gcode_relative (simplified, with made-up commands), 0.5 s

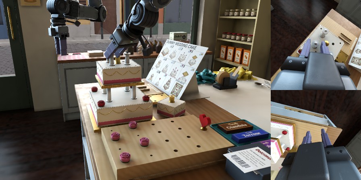R 250 -290 1007, 0 0 -100, -53 -85 0, 37. L 402 34 1039, -33 -67 -66, -89 45 0, 37. Base. Camera 1190 357 1182, -91 -27 -32, -29 96 0

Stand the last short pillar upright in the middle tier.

T2 G91 G1 X-4.5 Y64.3 Z27.2 A4.3 B-6.7 C-3.0 S36.6
